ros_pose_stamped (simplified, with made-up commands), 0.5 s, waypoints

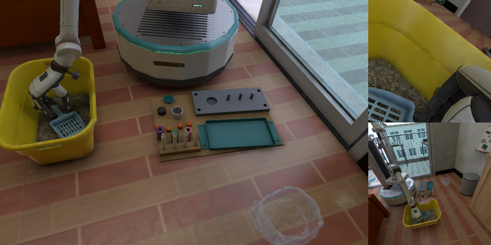R 555 -464 69, 10 0 -99, 58 -82 6, 39, tips 17 18 176, 30 77 178, 6 80 178, -15 57 154, -31 63 143. Base. Camera 1213 119 895, -62 -2 -78, -9 100 4
pose: {position: {x: 0.5552, y: -0.4644, z: 0.0688}, orientation: {x: 0.952, y: 0.303, z: 0.048, w: 0.017}}
gripper: {position: 0.0393}
thumb: {thumb_x: 0.0168, thumb_y: 0.0181, thumb_z: 0.1764}
index: {index_x: 0.0297, index_y: 0.0774, index_z: 0.1783}
middle: {middle_x: 0.0059, middle_y: 0.0800, middle_z: 0.1783}
ring: {ring_x: -0.0147, ring_y: 0.0566, ring_z: 0.1536}
little: {little_x: -0.0315, little_y: 0.0634, little_z: 0.1432}
base: {forward: 0.0000, left: 0.0000, turn_left: 0.000}

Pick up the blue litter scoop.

pose: {position: {x: 0.5456, y: -0.4749, z: 0.0633}, orientation: {x: 0.908, y: 0.404, z: 0.115, w: 0.006}}
gripper: {position: 0.0389}
thumb: {thumb_x: 0.0169, thumb_y: 0.0179, thumb_z: 0.1764}
index: {index_x: 0.0297, index_y: 0.0771, index_z: 0.1782}
middle: {middle_x: 0.0057, middle_y: 0.0794, middle_z: 0.1782}
ring: {ring_x: -0.0143, ring_y: 0.0572, ring_z: 0.1538}
little: {little_x: -0.0318, little_y: 0.0634, little_z: 0.1431}
